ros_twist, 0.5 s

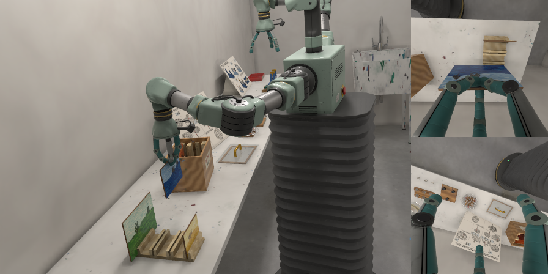R 371 -425 489, 0 0 -100, 0 100 0, 142, tips 0 -82 147, 71 41 147, -71 41 147. L 371 553 288, 1 1 -100, -67 74 0, 0, tips 0 8 144, 5 -1 145, -10 -5 146. Base. Camera -354 1520 786, 48 -81 -34, -87 -47 -13

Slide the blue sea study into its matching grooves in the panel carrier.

right_twist: {linear: {x: 0.001, y: -0.002, z: -0.001}, angular: {x: 0.00, y: 0.00, z: 0.00}}
right_gripper: {position: 0.142}
right_thumb: {thumb_x: 0.000, thumb_y: 0.000, thumb_z: 0.000}
right_index: {index_x: 0.000, index_y: 0.000, index_z: 0.000}
right_middle: {middle_x: 0.000, middle_y: 0.000, middle_z: 0.000}
left_twist: {linear: {x: 0.083, y: -0.265, z: 0.004}, angular: {x: 0.03, y: -0.01, z: 0.06}}
left_gripper: {position: 0.017}
left_thumb: {thumb_x: 0.000, thumb_y: 0.000, thumb_z: 0.000}
left_index: {index_x: 0.000, index_y: 0.000, index_z: 0.000}
left_middle: {middle_x: 0.000, middle_y: 0.000, middle_z: 0.000}
cmd_vel: {linear: {x: 0.000, y: 0.000}, angular: {z: 0.000}}
